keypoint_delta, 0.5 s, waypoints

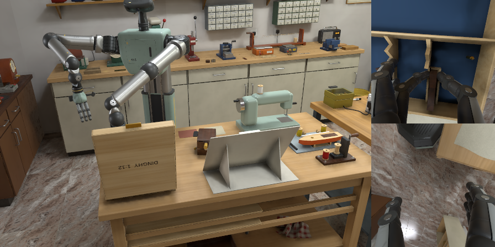R -650 725 1773, 1 100 -1, 53 -1 -85, 126, tips 0 -75 145, 23 74 147, 0 74 147, -23 74 147. L -341 856 1427, 13 98 -17, -97 10 -21, 12, tips 0 16 144, 23 -77 145, 0 -13 147, -23 -78 145. Base. Camera 1675, -2 41 91, 100 4 0

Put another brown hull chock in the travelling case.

R501500500i500500500m500500500r500500500 L501500501491500497505499500t500504500i500491495m500496499r500491495 B500500500
